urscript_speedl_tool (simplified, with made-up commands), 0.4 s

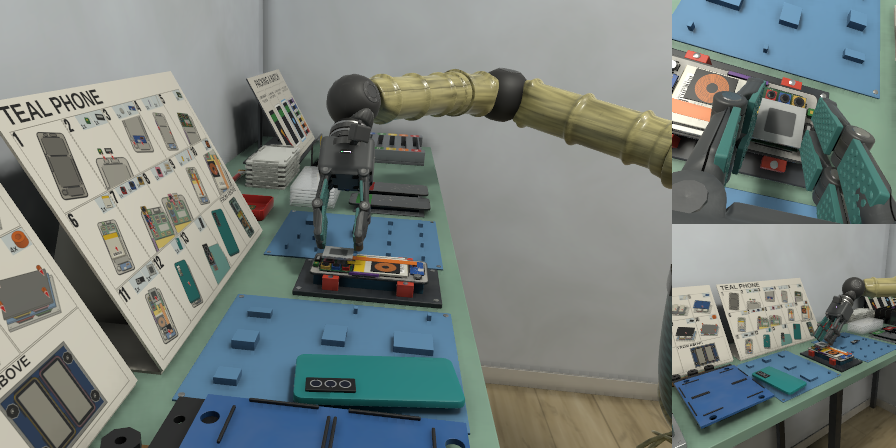R 17 273 734, -7 71 -70, -99 2 12, 41. Camera 338, 1 34 94, 100 -4 0

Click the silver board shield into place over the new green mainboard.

speedl(in_tool([-0.014, 0.002, 0.014, 0.01, -0.01, 0.04]), a=5)
rq_move(183)
